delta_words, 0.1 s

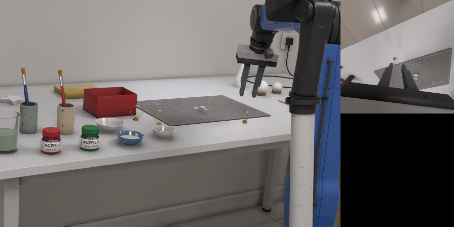R 306 433 1874, -5 95 30, -100 -3 -6, 32. Camera 552, 3 27 96, 100 -9 0

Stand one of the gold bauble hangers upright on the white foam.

R right 10 down 22 away 12 tipaway 1 ccw 1 tipright 1
